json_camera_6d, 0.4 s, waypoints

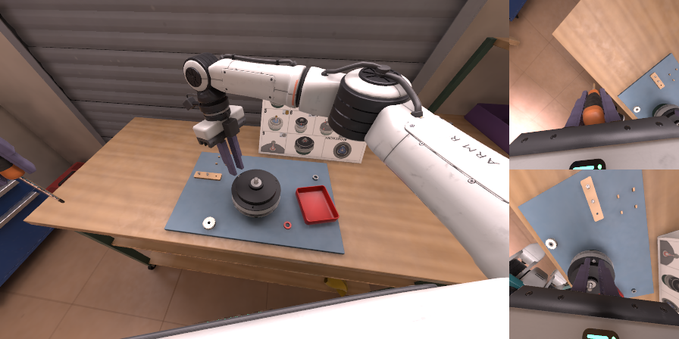R -56 -5 511, 19 75 64, 61 -60 52, 20. L -445 4 311, 0 65 76, 67 -56 49, 29. Base. Head -8 49. Camera 508, 0 -66 -75
{"right": {"position": [-0.056, -0.005, 0.511], "rotation": [-0.772, -0.290, 0.565, 0.608, -0.597, 0.524], "gripper": 0.020}, "left": {"position": [-0.445, 0.004, 0.311], "rotation": [-0.743, -0.507, 0.437, 0.670, -0.562, 0.486], "gripper": 0.029}, "base": [0.000, 0.000, 0.000], "head": [-0.143, 0.855]}

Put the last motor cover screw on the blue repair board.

{"right": {"position": [-0.056, 0.011, 0.529], "rotation": [-0.772, -0.290, 0.565, 0.608, -0.597, 0.524], "gripper": 0.020}, "left": {"position": [-0.445, 0.004, 0.311], "rotation": [-0.743, -0.507, 0.437, 0.670, -0.562, 0.486], "gripper": 0.000}, "base": [-0.001, 0.000, 0.000], "head": [-0.143, 0.855]}
